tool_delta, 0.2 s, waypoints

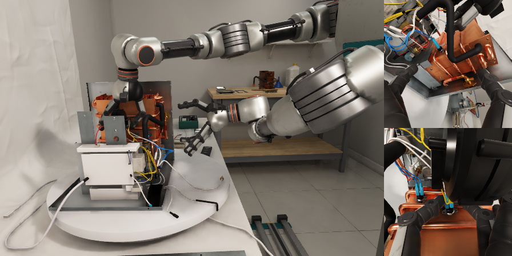R -209 192 787, -13 98 16, -98 -10 -17, 9, tips 0 -13 144, 23 77 145, 0 13 146, -23 84 143. L -32 196 807, -96 20 18, -5 -81 59, 100, tips 0 59 145, 23 -103 129, 0 -58 147, -23 -102 130. Base. Camera 475, -1 26 97, 100 3 0

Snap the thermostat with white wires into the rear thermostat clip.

R504499501501500500491t500528483i500500500m500459473r500498501 L499499499500500500501t500500500i500501501m500500500r500498499 B500500500
